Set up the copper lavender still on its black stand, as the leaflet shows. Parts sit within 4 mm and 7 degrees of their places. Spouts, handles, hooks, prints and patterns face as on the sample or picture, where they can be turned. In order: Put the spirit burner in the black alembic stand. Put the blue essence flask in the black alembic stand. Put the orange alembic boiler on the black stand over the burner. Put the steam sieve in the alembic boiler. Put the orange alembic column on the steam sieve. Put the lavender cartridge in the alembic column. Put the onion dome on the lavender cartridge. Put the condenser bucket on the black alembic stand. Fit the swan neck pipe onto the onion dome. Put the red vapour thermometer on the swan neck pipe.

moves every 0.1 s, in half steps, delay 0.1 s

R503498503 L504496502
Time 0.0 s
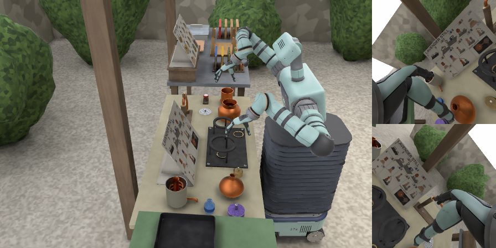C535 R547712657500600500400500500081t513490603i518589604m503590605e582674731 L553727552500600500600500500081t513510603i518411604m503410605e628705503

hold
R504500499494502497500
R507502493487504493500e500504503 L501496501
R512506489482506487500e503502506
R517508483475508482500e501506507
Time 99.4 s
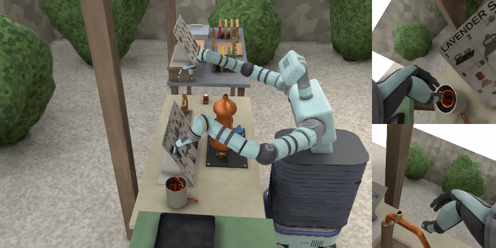C535 R490732697479590461403485517035t513515604i518564605m504563605e590726721 L488746535503600500599497510013t513474604i518448605m503448605e577722510

L471556455500492506500
L481548471500494503500
L490534487
L499522496
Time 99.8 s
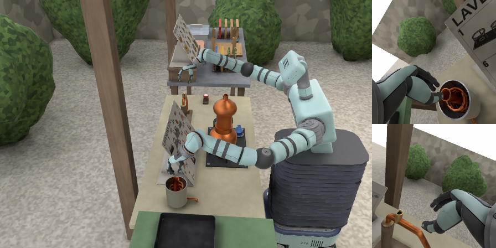C535 R490732697479590461403485517035t513515604i518564605m504563605e590726721 L481759525501600500599500516013t513474604i518448605m503448605e575728511

L501510501
hold
hold
hold
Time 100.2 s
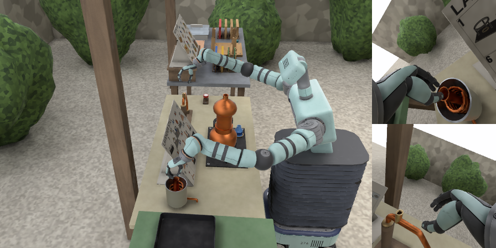C535 R490732697479590461403485517035t513515604i518564605m504563605e590726721 L480763524500600500599500516013t513474604i518448605m503448605e575730512

hold
hold
L503494503
hold
L504496502
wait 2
L506510500t500503500i500497500m501496500
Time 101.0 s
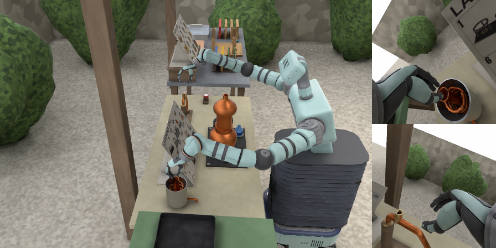C535 R490732697479590461403485517035t513515604i518564605m504563605e590726721 L480763525500600500599500516013t513474604i518448605m503448605e575730512

L506522500501498501500t500509500i500491500m501491500
L506528500t500513500i500487500m500486500
L504528499
L503524500t500508500
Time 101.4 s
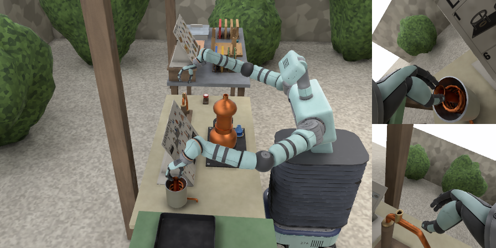C535 R490732697479590461403485517035t513515604i518564605m504563605e590726721 L480767525500600500598500517028t513481604i518440605m504440605e576732511

L503514500t500503500m500498500
L504504502i500499500
hold
hold
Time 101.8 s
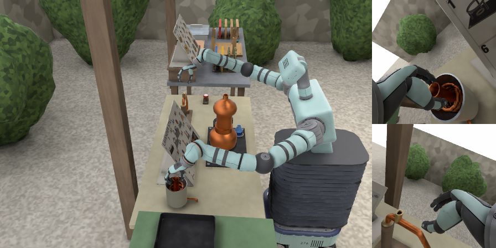C535 R490732697479590461403485517035t513515604i518564605m504563605e590726721 L480772525500600500598500517041t513488604i518435605m503434605e576734510

L503496500
Lt500497500i500503500m500503500
Lt500495500i500505500m500505500
Lt500495500m500505500
Lt500495500i500505500m500505500
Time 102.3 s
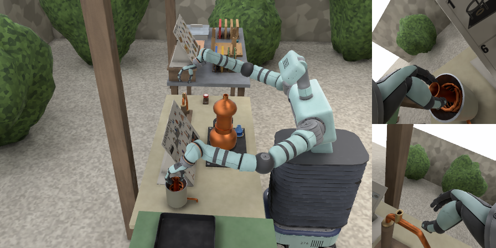C535 R490732697479590461403485517035t513515604i518564605m504563605e590726721 L480772525500600500598500517035t513485604i518438605m503437605e576734510

Lt500496500i500505500m500505500
Lt500496500i500505500m500505500
Lt500496500i500505500m500505500
Lt500501500i500505500m500505500
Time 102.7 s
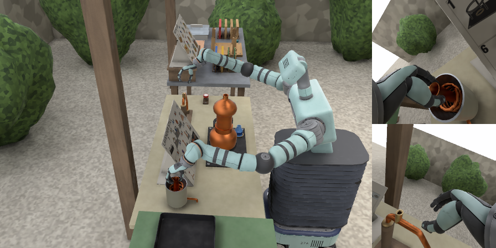C535 R490732697479590461403485517035t513515604i518564605m504563605e590726721 L480772525500600500598500517025t513481605i518443605m503443605e576734510

Li500499500m500503500
Lt500491498i500505498m500502499
Lt501482496i499510497m500504498
Lt501483496m500505498
Li499510497
Lm501506498
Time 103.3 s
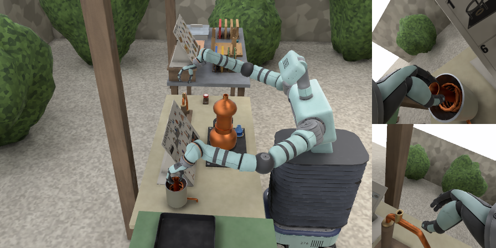C535 R490732697479590461403485517035t513515604i518564605m504563605e590726721 L480772525500600500599500517022t513479604i518445605m503445605e576734510

Lt501484496i500511497
hold
Lt501483495i499511497
hold
L504490499t501482494
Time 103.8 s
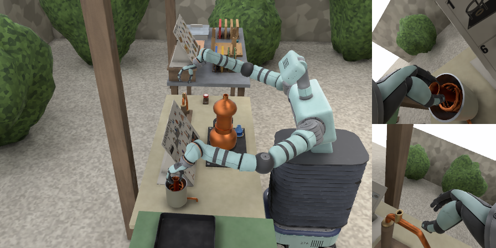C535 R490732697479589461403485517035t513515604i518564605m504563605e590726721 L480772525500600500598500517021t513479605i519445605m504445605e576734510

L504482499i499512496m500507497
L503466500t501481494i499513496
L504446504t501479493i499515495m500508496
L506428506
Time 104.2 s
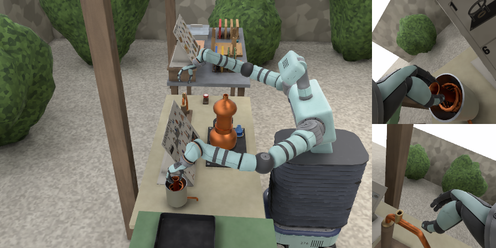C535 R490732696479590461403485517035t513515604i518564605m504563605e590726721 L480769524500600500598500517021t513479604i518445605m503445605e576733510

L506412506
L505402509i500514495m501507497
L507398513
L505400517
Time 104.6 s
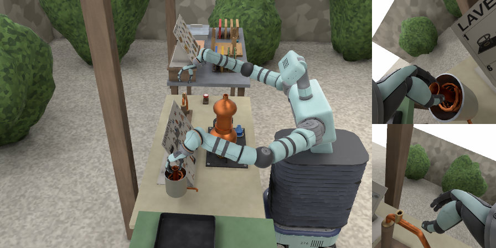C535 R490732696479590461403485517035t513515604i518564605m504563605e590726721 L480752525500600501598500517021t513479604i518445605m503446605e575726512

L505402520e483452541
L508408523e486452541
L509414527e485454545
L511422531
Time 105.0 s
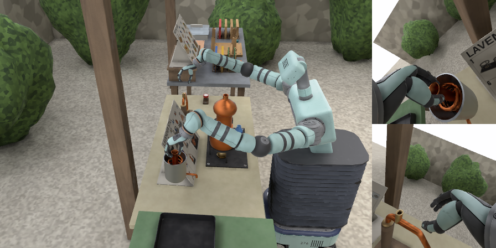C535 R490732697479590461403485517035t513515604i518564605m504563605e590726721 L481732529500600500599500517021t513479604i519446605m504445605e572715518

L510430534
L510440540
L512448544
L513454546
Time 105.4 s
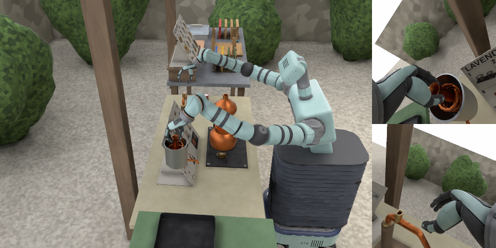C535 R490732697479590461403485517035t513515604i518564605m504563605e590726721 L482718537500600500599500517021t512479604i519446605m504445605e570707527

L514462550499502501500
L514470556
L514478558
L515486565t503479493
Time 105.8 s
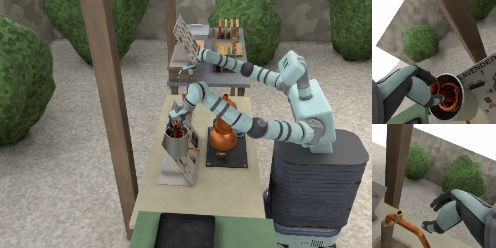C535 R490732697479590461403485517035t513515604i518564605m504563605e590726721 L483711548500600500599501517021t512479604i519446605m504445605e569703533

L517494570
L519500578
L519504584
L520508591
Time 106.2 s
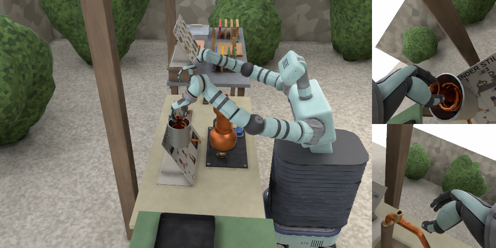C535 R490732697479590461403485517035t513515604i518564605m504563605e590726721 L486711564499600500599501517021t513479604i519446605m504445605e568703538

L522510590e493500545
L517504556
L511494517
hold
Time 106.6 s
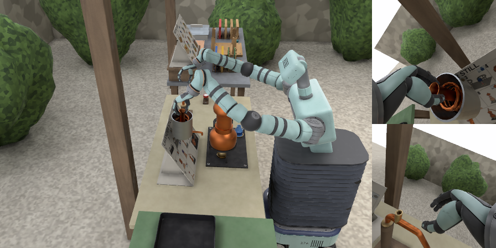C535 R490732697479589460403485517035t513515604i518564605m504563605e590726721 L488714581499600499599501517021t513479604i519446605m504445605e566703545

hold
hold
hold
L509492497
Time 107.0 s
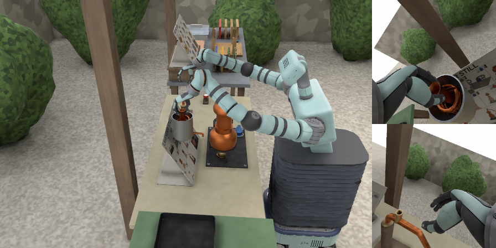C535 R490732697479590461403485517035t513515604i518564605m504563605e590726721 L488714581500600500599501517021t514479604i519446605m504446605e566703545

hold
hold
hold
L516502543
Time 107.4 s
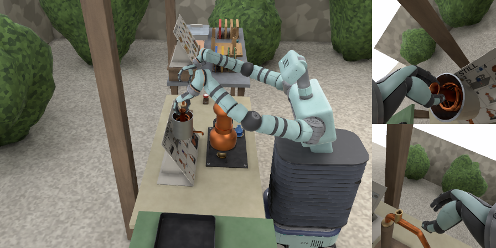C535 R490732697479589461403485517035t513515604i518564605m504563605e590726721 L489714581499600500599501517021t514479604i519446605m504446605e566703544

L528510590
L534514606
L537514606501502501500
L540512600
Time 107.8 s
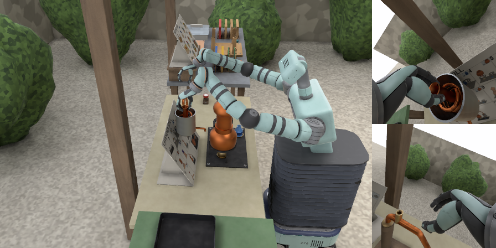C535 R490732697479590461403485517035t513515604i518564605m504563605e590726721 L493717597499600499599501517021t514479604i519446605m504446605e565704552

L546512592
L553510588
L560508586
L567504582
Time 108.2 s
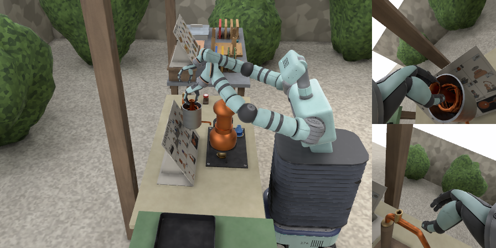C535 R490732697479590461403485517035t513515604i518564605m504563605e590726721 L502722618499600500599501516021t514479604i519446605m504446605e566705564

L575500575e512490544
L580496570e516482540
L585494563
L586494559
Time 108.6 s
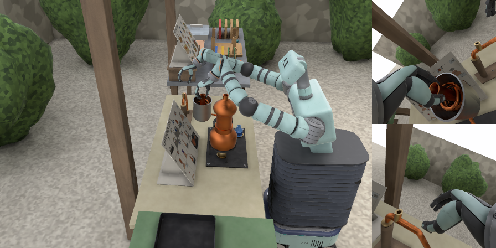C535 R490733697479589460403485517035t513515604i518564605m504563605e590726721 L517724637499600500599502516021t514479604i519446605m504446605e568702573

L585496554
L578502547
L570508541
L559516533
